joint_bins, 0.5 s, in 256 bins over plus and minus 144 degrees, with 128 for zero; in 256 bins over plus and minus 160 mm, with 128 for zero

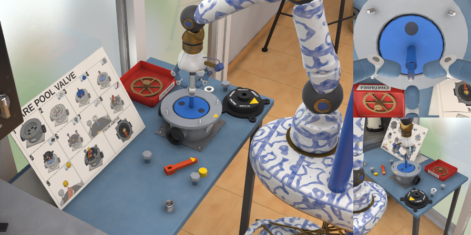R joints -19 12 -12 114 3 54 -54, 444 57 161, 0 0 -100, 50 86 0, 29, tips 0 -23 132, 19 11 132, -19 11 132. Torso joints 489. Base. Camera -188 1262 1195, 38 -66 -64, -87 -49 0

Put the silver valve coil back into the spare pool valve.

125 126 130 127 127 130 134 73 128 126 128 130 129 128 126 129 128 128 128 128 128
